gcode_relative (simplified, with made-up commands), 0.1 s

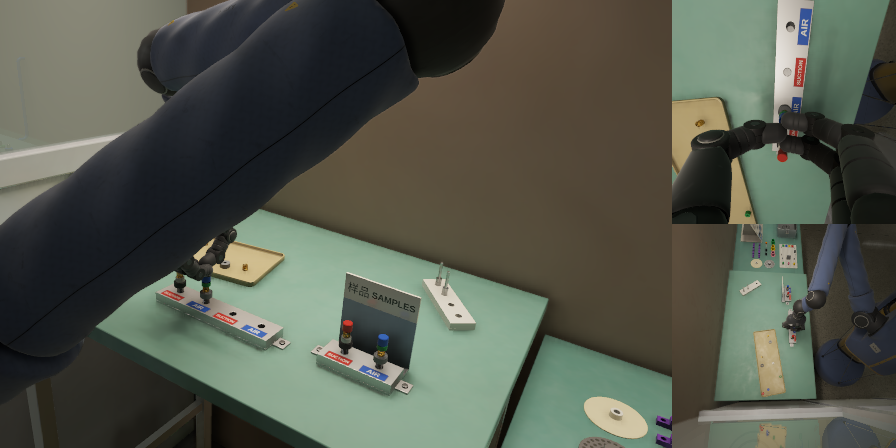R 423 -527 76, 1 0 -100, -69 72 -1, 0, tips 0 -8 157, 15 6 159, -15 5 159. Base. Camera -394 -479 501, 88 -30 -37, -28 -95 9

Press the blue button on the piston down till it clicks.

M100 (thumb) 0.0 4.1 -1.8
M100 (index) 0.0 -3.3 -1.9
M100 (middle) 0.0 -3.0 -1.8
